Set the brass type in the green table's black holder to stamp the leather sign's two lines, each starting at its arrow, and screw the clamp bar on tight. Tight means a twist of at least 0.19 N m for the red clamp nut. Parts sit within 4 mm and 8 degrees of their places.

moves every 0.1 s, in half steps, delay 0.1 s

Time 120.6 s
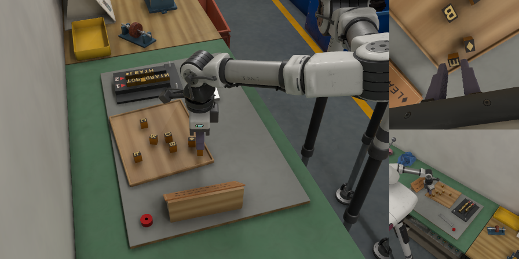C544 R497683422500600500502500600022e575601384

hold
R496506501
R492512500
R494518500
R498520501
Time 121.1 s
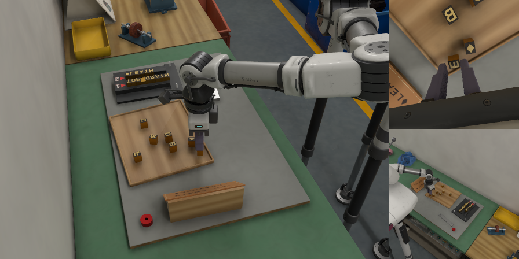C544 R496685422500600500502500600022e574602384

R500520500
R500516500
R500510500
hold
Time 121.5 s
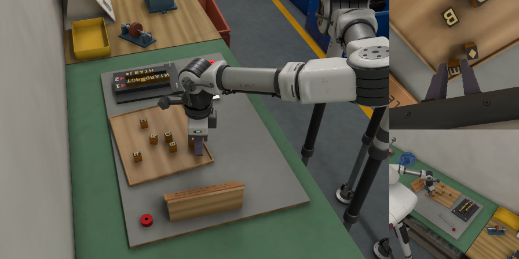C544 R496689423500600500502500600022e573604384

hold
R500500500500500500478
hold
hold
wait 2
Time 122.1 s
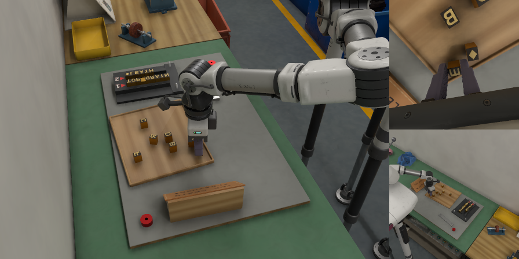C544 R496689423500600500502500600019e573604384

hold
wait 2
R500492500
R500482500
R500466500
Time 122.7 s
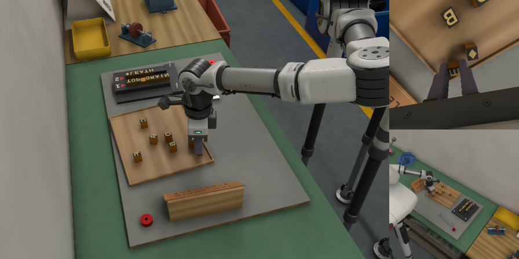C544 R496687423500600500502500600018e573603384

R499454502500502500500
R497454512500514500500
R490464526500532500500
R479480552498558499500
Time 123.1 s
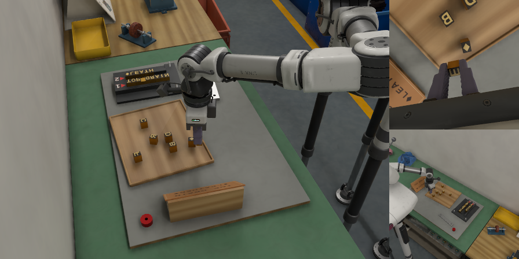C544 R495679425500600500514500599018e573599385

R472494577498582499500
R464500598500594500500
R459500609500598500500
R458500613500600500500
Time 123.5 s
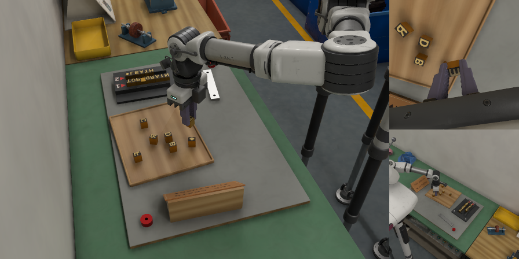C544 R487678445500600500572500570018e555601389

R457500615502602501500
R457500615502602501500
R458500613499600502500
R459500615499600502500
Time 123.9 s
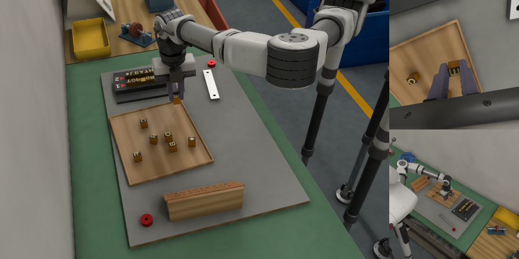C544 R478678469500600500600500501018e534604400

R459500615502602501500
R458498613502602501500
R458500611499600502500
R462502606499598502500
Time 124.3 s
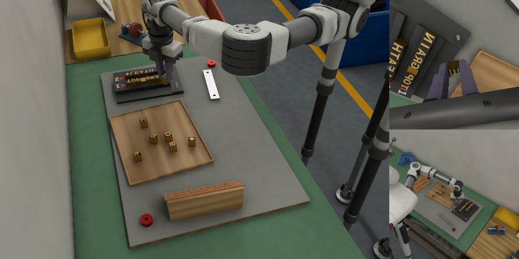C544 R469678493500600500574500433018e515608418

R467504595499594502500
R475508568501574502500
R484508543502552501500
R492506521500528500500
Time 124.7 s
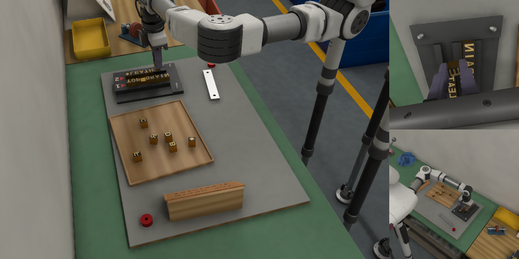C544 R463680509500600500527500404018e507611431

R496502507500510500500
hold
hold
hold
